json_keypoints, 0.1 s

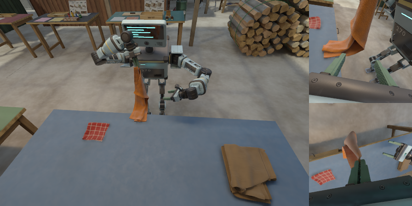R 418 -58 1179, 22 26 -94, -6 97 25, 3. L 528 170 993, -37 -80 -46, -91 42 1, 75. Base. Camera 1328 167 1736, -69 -8 -72, -8 100 -4
{"right": {"points": [392.2, -89.1, 1291.9, 419.1, -69.0, 1176.2, 417.8, -46.7, 1182.0]}, "left": {"points": [573.1, 266.2, 1048.9, 485.1, 189.6, 993.6, 571.6, 150.0, 992.7]}, "base": [0.0, 0.0, 0.000]}

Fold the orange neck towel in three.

{"right": {"points": [393.1, -89.2, 1289.1, 421.1, -70.1, 1173.3, 415.8, -45.6, 1178.9]}, "left": {"points": [576.3, 260.2, 1046.0, 486.4, 184.0, 993.5, 572.1, 142.7, 992.7]}, "base": [0.2, -0.1, 0.000]}
